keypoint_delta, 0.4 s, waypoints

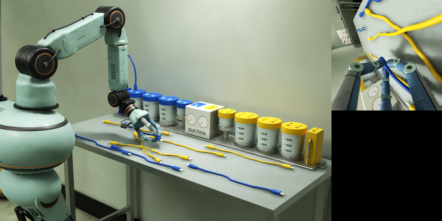R -37 634 1854, 67 54 -51, 5 65 76, 8, tips 0 -16 144, 10 3 146, -10 2 145. Base. Camera 676, 0 27 96, 100 0 0

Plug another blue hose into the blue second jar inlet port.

R500487500500496497500502503t500516492i471487479m528487480 B500500500
